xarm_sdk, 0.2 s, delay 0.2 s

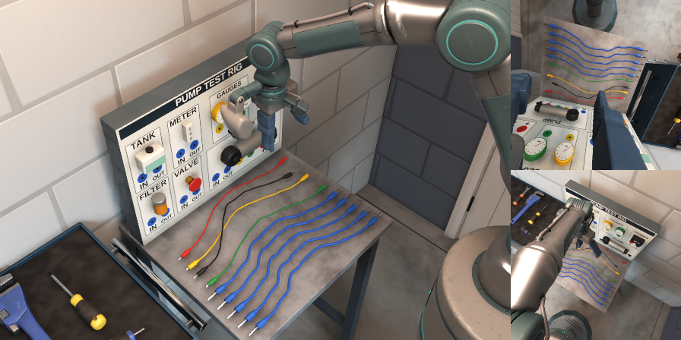R 571 186 1235, 0 0 -100, 0 100 0, 90. Base. Camera -77 804 2057, 53 -47 -71, -67 -75 0
arm.set_servo_cartesian([570.7, 186.1, 1234.8, -179.9, -0.2, -180.0])
arm.set_gripper_position(850)
base.move(0.0, 0.0, 0.0)

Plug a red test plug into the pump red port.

arm.set_servo_cartesian([570.9, 186.1, 1198.6, -179.9, -0.1, -180.0])
base.move(-0.1, 0.0, 0.0)
